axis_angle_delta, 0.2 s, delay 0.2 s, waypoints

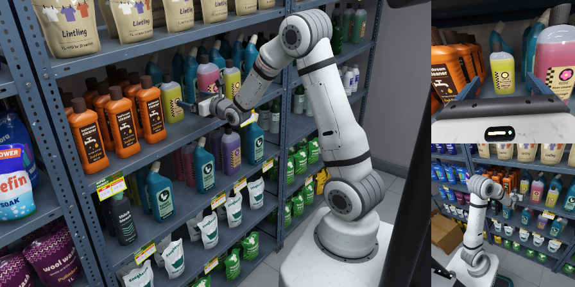R 690 -146 469, 99 -14 -1, -14 -99 0, 104. Base. Camera -80 721 921, 54 -69 -49, -81 -58 -6

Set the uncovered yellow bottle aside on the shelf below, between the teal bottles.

position: 3.0 -0.5 0.1; rotation: -0.93 -0.37 -0.03 0.3
base: 0.0 0.0 0.0
